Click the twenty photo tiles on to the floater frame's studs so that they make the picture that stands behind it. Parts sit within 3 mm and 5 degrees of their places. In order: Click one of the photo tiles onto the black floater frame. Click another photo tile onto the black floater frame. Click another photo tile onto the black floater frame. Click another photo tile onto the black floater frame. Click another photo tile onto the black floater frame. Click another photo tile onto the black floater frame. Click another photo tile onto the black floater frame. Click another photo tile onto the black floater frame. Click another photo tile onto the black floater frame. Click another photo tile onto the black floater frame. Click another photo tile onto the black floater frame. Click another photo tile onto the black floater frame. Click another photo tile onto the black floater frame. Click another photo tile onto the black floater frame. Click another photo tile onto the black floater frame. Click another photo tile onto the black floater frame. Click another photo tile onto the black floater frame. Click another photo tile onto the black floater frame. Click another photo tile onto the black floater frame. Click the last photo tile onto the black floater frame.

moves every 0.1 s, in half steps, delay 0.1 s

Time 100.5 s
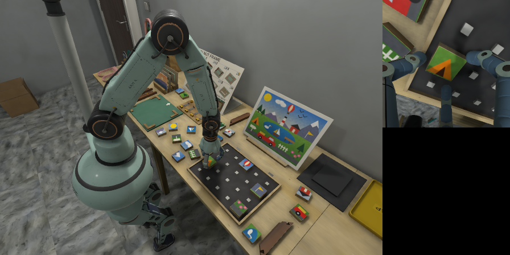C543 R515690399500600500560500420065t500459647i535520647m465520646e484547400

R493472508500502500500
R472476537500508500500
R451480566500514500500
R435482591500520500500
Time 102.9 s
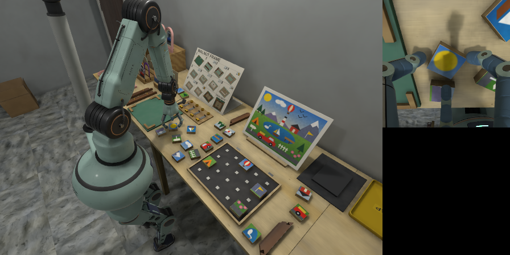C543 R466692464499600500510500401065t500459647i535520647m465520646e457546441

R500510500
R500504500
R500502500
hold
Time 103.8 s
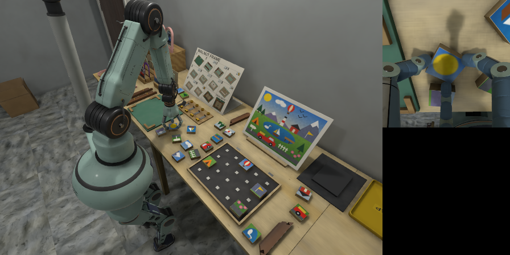C543 R466694464499600500510500401048t500469647i528516647m472516647e458548443

Rt500507497i489494496m511494496
Rt500509498i488494496m512494496
Ri487495496m513495496
Rt500506499i486494496m514494496
Rt500506498
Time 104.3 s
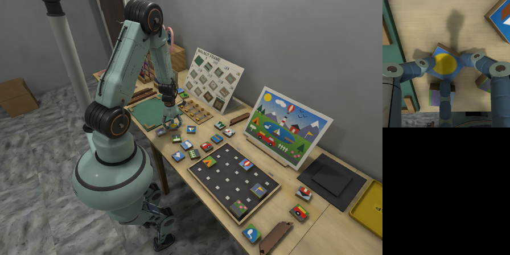C543 R466694464499600500510500401043t500474646i528514647m472514647e458548443

R500500500
hold
R500498500
hold
R500496500
R500490500
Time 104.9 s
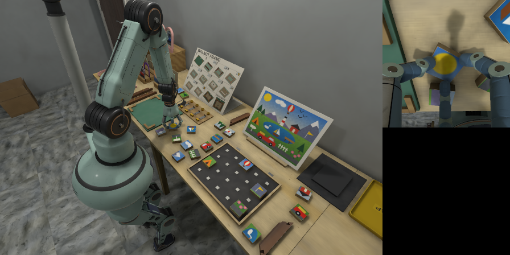C543 R466694464499600500510500401043t500474646i528513647m472514647e458548442

R500482500
R500474500
R500468500
R500472500
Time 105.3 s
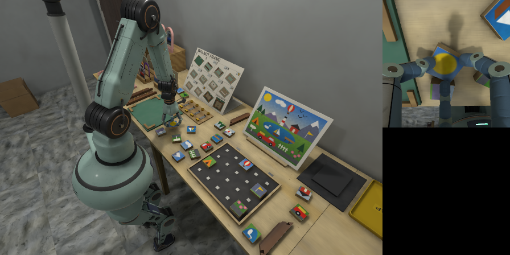C543 R466689464500600500510500401043t500474646i528513647m472514647e456545440

R500480500
R500488500
R500494500
hold
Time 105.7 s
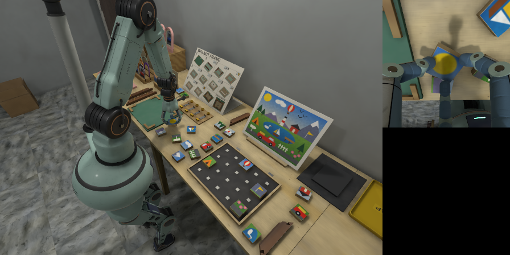C543 R466685464499600500510500401043t500474646i528513647m472514647e454542436

hold
hold
R517496489500496500500
R539492475500492500500
R563490460500488500500
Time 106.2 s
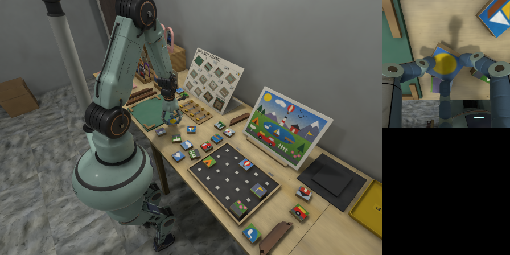C543 R467685463499600500511500401043t500474646i528513647m472514647e454541435

R578488452499484498500
R592488442499480498500
R603490434499478498500
R607494432499476498500
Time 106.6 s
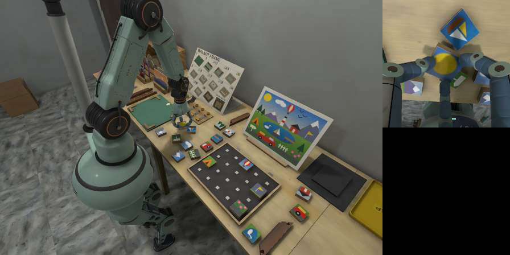C543 R484683453499600500523500403043t500474646i528513647m472514647e461540427

R607498429499476498500
R607500432499478498500
R608502431499476498500
R607506432499476498500
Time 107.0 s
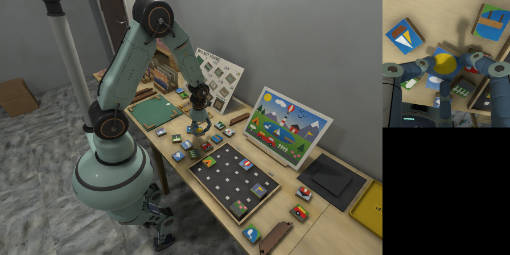C543 R506682438499600500539501408043t500474646i528513647m472514647e471542418

R603512434497478499500
R594516439497480499500
R579518449499482498500
R559514462499486498500
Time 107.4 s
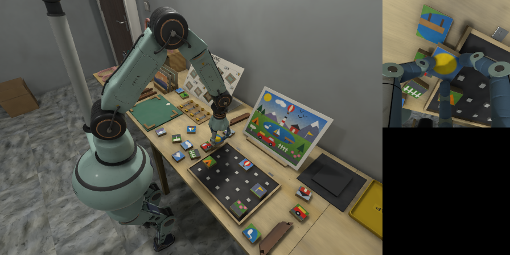C543 R528684424499600500554501416043t500474646i528513647m472514647e483549411

R541510474499490498500
R526506484
R512504493499498498500
hold
